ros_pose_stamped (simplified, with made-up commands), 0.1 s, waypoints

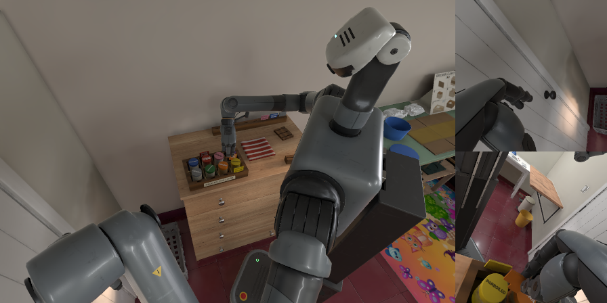R 421 -207 142, -2 6 -100, -43 90 6, 0, tips 17 38 123, 24 53 126, 6 54 124, -14 43 56. L 397 457 457, 0 0 -100, -100 0 0, 96, tips 17 13 122, 29 -106 123, 6 -107 125, -18 -107 121. Base. Camera 116 473 920, 30 -63 -72, -89 -45 2
right_pose: {position: {x: 0.4209, y: -0.2067, z: 0.1420}, orientation: {x: 0.222, y: -0.974, z: -0.032, w: 0.005}}
right_gripper: {position: 0.0000}
right_thumb: {thumb_x: 0.0169, thumb_y: 0.0385, thumb_z: 0.1235}
right_index: {index_x: 0.0240, index_y: 0.0533, index_z: 0.1257}
right_middle: {middle_x: 0.0056, middle_y: 0.0544, middle_z: 0.1239}
right_ring: {ring_x: -0.0136, ring_y: 0.0431, ring_z: 0.0564}
left_pose: {position: {x: 0.3973, y: 0.4571, z: 0.4568}, orientation: {x: -0.707, y: 0.707, z: 0.000, w: 0.000}}
left_gripper: {position: 0.0960}
left_thumb: {thumb_x: 0.0168, thumb_y: 0.0126, thumb_z: 0.1220}
left_index: {index_x: 0.0291, index_y: -0.1060, index_z: 0.1235}
left_middle: {middle_x: 0.0056, middle_y: -0.1069, middle_z: 0.1246}
left_ring: {ring_x: -0.0180, ring_y: -0.1070, ring_z: 0.1210}
base: {forward: 0.0000, left: 0.0000, turn_left: 0.000}

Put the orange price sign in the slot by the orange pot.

right_pose: {position: {x: 0.4193, y: -0.1710, z: 0.1389}, orientation: {x: 0.336, y: -0.941, z: -0.031, w: 0.008}}
right_thumb: {thumb_x: 0.0203, thumb_y: 0.0544, thumb_z: 0.1175}
right_index: {index_x: 0.0231, index_y: 0.0428, index_z: 0.1217}
right_middle: {middle_x: 0.0056, middle_y: 0.0489, middle_z: 0.1214}
right_ring: {ring_x: -0.0134, ring_y: 0.0422, ring_z: 0.0564}
left_pose: {position: {x: 0.3975, y: 0.4575, z: 0.4569}, orientation: {x: -0.707, y: 0.707, z: 0.000, w: 0.000}}
base: {forward: 0.0000, left: 0.0000, turn_left: 0.001}
